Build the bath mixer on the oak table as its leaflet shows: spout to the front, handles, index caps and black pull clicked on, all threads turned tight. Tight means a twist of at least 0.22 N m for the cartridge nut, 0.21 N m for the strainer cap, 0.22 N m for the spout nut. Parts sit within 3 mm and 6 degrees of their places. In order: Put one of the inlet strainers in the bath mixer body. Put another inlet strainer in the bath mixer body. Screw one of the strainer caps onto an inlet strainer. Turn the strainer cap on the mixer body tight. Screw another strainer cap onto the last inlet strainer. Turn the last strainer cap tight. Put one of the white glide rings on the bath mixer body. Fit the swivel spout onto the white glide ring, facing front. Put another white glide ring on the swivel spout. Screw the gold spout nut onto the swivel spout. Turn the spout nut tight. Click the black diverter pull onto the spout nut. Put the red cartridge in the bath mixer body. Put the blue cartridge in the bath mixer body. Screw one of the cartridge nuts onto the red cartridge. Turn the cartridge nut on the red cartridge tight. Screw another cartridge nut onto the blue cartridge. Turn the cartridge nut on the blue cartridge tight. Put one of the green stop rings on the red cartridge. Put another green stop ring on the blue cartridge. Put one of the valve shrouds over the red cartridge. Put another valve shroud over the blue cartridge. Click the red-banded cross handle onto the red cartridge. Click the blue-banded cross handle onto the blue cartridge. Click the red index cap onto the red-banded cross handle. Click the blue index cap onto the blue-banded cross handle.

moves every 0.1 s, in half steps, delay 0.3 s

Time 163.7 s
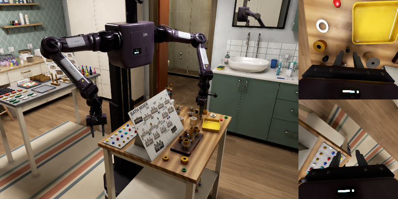C523 R424679535500600501402500478047e374553544 L593692629500600500458500409030e588567680

L501512502
L504526502
L504530502
L503524501
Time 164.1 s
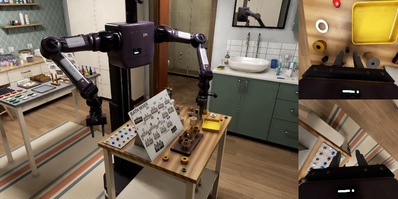C523 R424679535500600501402500478047e374553544 L593693629500600500458500409030e588567679

L499514503
hold
L498498501
L498498501500500500481
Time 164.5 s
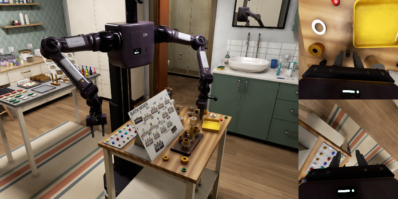C523 R424679535500600501402500478047e374553544 L594698629500600500458500409030e588570677

hold
hold
hold
hold
hold
